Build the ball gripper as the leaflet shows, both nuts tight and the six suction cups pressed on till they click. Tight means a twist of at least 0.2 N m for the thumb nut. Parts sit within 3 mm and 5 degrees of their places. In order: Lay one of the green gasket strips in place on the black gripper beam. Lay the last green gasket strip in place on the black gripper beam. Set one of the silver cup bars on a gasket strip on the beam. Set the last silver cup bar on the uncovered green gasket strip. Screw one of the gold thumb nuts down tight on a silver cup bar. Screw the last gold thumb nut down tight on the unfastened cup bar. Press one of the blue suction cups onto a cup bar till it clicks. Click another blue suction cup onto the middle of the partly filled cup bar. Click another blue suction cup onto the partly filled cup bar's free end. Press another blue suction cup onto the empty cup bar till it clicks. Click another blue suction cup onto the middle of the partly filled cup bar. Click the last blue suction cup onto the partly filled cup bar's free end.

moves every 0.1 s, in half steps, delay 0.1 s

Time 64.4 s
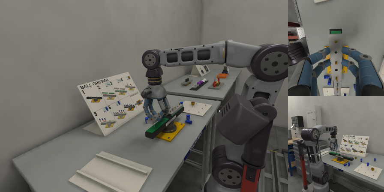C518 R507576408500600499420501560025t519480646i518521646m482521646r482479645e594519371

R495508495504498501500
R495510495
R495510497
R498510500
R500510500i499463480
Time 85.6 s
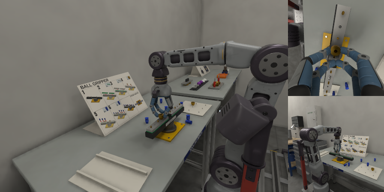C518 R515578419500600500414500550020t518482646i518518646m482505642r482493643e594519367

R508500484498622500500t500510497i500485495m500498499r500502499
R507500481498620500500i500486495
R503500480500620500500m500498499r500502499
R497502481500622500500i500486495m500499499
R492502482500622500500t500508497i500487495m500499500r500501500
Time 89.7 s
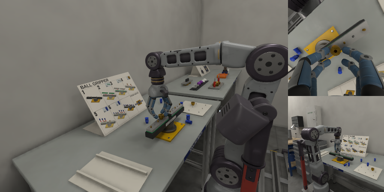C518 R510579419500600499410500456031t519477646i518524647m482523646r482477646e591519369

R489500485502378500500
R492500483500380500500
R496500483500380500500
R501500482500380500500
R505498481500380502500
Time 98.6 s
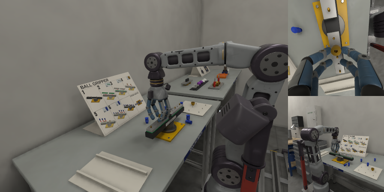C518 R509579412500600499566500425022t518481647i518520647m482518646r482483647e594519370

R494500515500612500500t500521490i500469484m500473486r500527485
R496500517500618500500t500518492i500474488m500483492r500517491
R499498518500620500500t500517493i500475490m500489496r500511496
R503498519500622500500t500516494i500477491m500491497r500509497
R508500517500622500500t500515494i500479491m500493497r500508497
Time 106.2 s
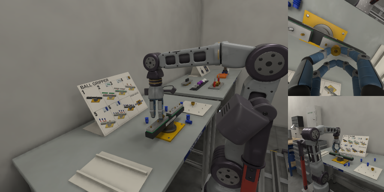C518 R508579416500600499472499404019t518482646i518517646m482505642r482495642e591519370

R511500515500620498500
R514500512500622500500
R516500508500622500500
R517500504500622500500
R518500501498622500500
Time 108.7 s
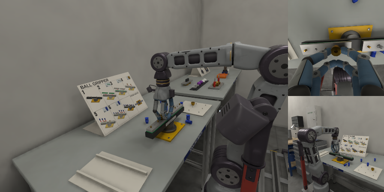C518 R516580412500600500564500577019t517483646i518518646m482505642r482495642e598520366

R499500498500520500500i499460477
R500500500500496500500i498460477
Ri498460477
Ri498460477
Ri498460477
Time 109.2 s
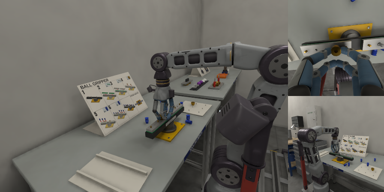C518 R516580412500600499566500575019t518483646i518518646m482505642r482495642e598520366

Ri498460477
R500500500500504500500i498460477m500474483r500526483
R498500500500516500500t501528485i498460477
R497500497500522500500i498460477
Ri498460477
Ri498460477
R500500500i498460477
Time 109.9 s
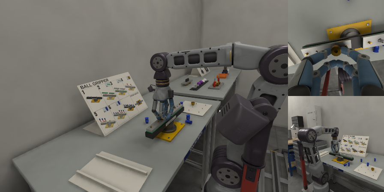C518 R516580412500600499572500569019t517483646i518518646m482505642r482495642e598520366

Ri498460477
Rt501518492i498474489m500483491r500517491
Rt500503499i500495499m500497499r500503499
R500500500500500500500t500499500i500500501m500501500r500499500
Ri500500499
R500502500500498500500t501500499i500500499m500500499r500500499
Rt500500499i500500499m500500499r500500499
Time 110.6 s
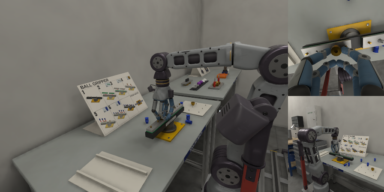C518 R516579412500600500572500569024t517481647i518520647m482507643r482493643e598520366

R500500500500498500500t500496500i500503500m500503500r500497500
R502500500500498500500t501492500i500507500m500512502r500487502
R502492500t501490500i500509499m500516503r500483503
R500472500500498500500t501494500i500506500m500515503r500485503
R503456505502492500500t501496501m500510502r500490502
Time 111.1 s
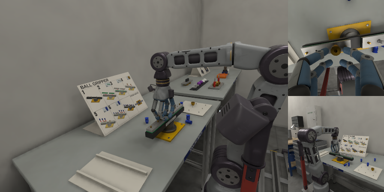C518 R516578412500600500571500571039t518473646i518527646m482520645r482480645e598520366

R514452518506480500500t501501500i500499500
R528458534511462497500t500501500m500503501
R544472553518442494500t500501500
R557486566525428492500
R566498574528424488500
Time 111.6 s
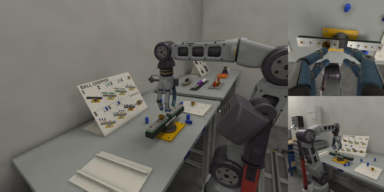C518 R522569421501600509545492589039t518472646i518528646m482527646r482473646e599521364

R569506577527424484500
R571512580528426480500
R572514582528430478500
R573518585527434476500
R575520585527438474500
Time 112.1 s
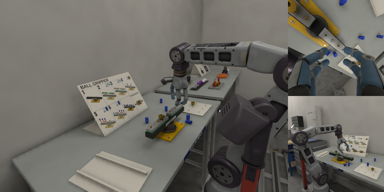C518 R540570442501595533480468593039t518472646i518528646m482527647r482473646e601524351

R575522587528444472500
R576522590525452473500
R576522591523458475500
R578522592522466477500
R580522592521474481500
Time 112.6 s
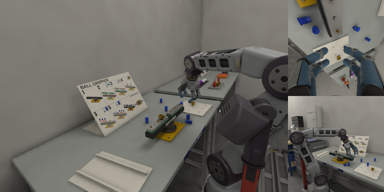C518 R559576465502585552435461566039t518472646i518528646m482527647r482473646e590525342

R578522590520484486500
R575518587516496494500
R567514577512504501500
R554510563509510506500
R538506547506512508500
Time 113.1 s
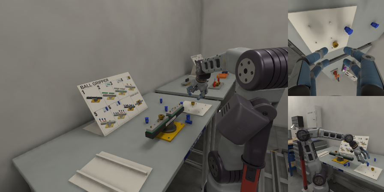C518 R578580486503578563428458555039t518472646i518528646m482527647r482473646e577521352

R518504525
R506502508
hold
hold
R499510512489500501500
R499522527477500502500
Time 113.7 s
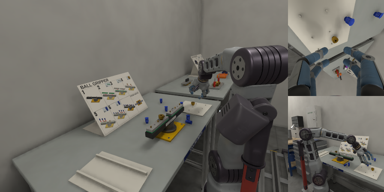C518 R582580491503577564432455558039t518472646i518528646m482527647r482473646e575520357

R498530541460498502500
R499530545452498502500
R498532547444498502500
R499532545442500502500
R498532539446500503500
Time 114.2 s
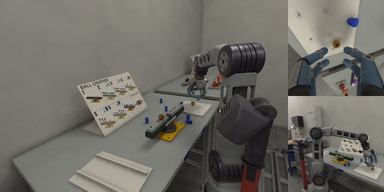C518 R581587499501594534432476569039t518472646i518528646m482527647r482473646e576517384

R499530529456500503500
R500530516470500503500
R500530508483500502500
R501532502492500500500
R500532500
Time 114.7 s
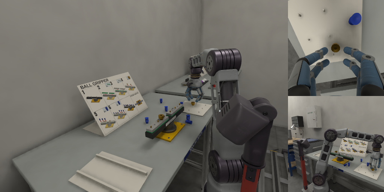C518 R581595505499600501432499573039t518472646i518528646m482527647r482473646e577522410

R500522500
hold
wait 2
Rt500503500i500497500m500497500r500503500
Rt500506500i500494500m500493500r500506500
Rt500509500i500491500m500490500r500509500
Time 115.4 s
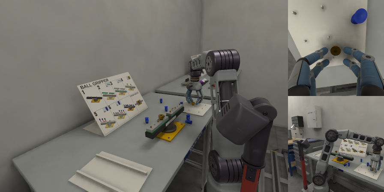C518 R581600505500600499432500573038t518473646i518527646m482527647r482474646e577523412

Rt500504500i500496500m500495500r500504500
Rt500504500i500496500m500495500r500504500
Rt500504499i500495499m500494498r500505499
Rt500513495i500481493m500481492r500519493
Rt500521490i500470485m500471485r500529485
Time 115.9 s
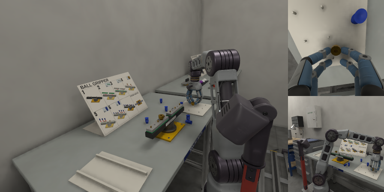C518 R581600505500600499432500573023t518481646i518520646m482517646r482482646e577523412

Ri500471486m500477488r500523488
Rt500519493i500474489m500486494r500514494
Rt500517493i500476490m500489495r500511495
Rt500515494i500478491m500491496r500510496
Rt500513495i500480492m500493497r500507497
R499486498500498500500t500519492i500471487m500485492r500516492
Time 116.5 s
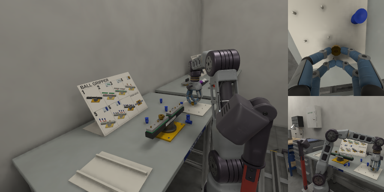C518 R581600505500600499432500573019t519483646i518518646m482505642r482494642e577523412

R495464495500494500500t500527486i500462478m500476484r500525484
R484444482500480500500i500461478m500475484r500526484
R469436461500456500500t500528485i500461477m500474483r500526483
R453436441500436500500t500528486m500475484
R444440430500422500500
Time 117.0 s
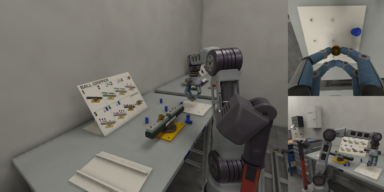C518 R576589499500600500418500557018t519483646i518518646m482504641r482495642e577521407

R439448425500416500500
R437452424500412500500
R439458425500412502500
R439462425498410501500t500527486i500461478r500525484
R439464423498410500500
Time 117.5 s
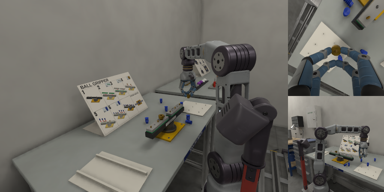C518 R561576480500600500401500485018t519483646i518518646m482504641r482495642e575518388

R439466425500408500500
R439470425500408502500
R440476427498406501500
R440478427498406500500
R440482427500406500500
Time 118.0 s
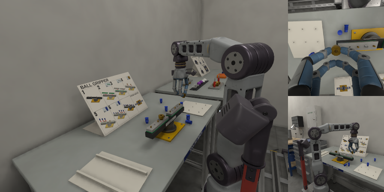C518 R545568461500600500444500417018t519483646i518518646m482504641r482495642e578517374

R442486428500404502500
R444492430498404501500
R446502435498410500500
R451514440498420500500
R464524454500438502500
